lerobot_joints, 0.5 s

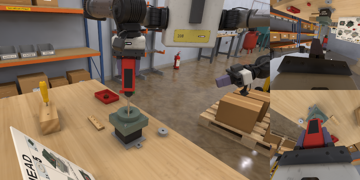R joints 99 51 -101 86 96 -87 -145, 583 -347 317, -1 0 -100, -2 -100 0, 42. L joints 97 36 -130 112 23 17 50, 443 30 231, -4 -91 -42, 100 -4 0, 0. Torso joints 474. Base. Camera 1073 -327 467, -91 0 -41, -1 100 2
{"right_j1.pos": 99.0, "right_j2.pos": 50.8, "right_j3.pos": -101.0, "right_j4.pos": 85.9, "right_j5.pos": 96.3, "right_j6.pos": -86.8, "right_j7.pos": -144.8, "right_grip.pos": 45, "left_j1.pos": 97.2, "left_j2.pos": 36.5, "left_j3.pos": -129.5, "left_j4.pos": 112.1, "left_j5.pos": 22.7, "left_j6.pos": 17.1, "left_j7.pos": 50.5, "left_grip.pos": 0, "t1.pos": 474.5, "forward.pos": 0.0, "left.pos": 0.0, "turn_left.pos": 0.0}

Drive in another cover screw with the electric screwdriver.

{"right_j1.pos": 96.1, "right_j2.pos": 50.2, "right_j3.pos": -101.3, "right_j4.pos": 83.0, "right_j5.pos": 94.6, "right_j6.pos": -84.5, "right_j7.pos": -146.0, "right_grip.pos": 34, "left_j1.pos": 97.2, "left_j2.pos": 36.5, "left_j3.pos": -129.5, "left_j4.pos": 112.0, "left_j5.pos": 22.7, "left_j6.pos": 17.1, "left_j7.pos": 50.5, "left_grip.pos": 0, "t1.pos": 474.6, "forward.pos": 0.2, "left.pos": 0.1, "turn_left.pos": 0.0}
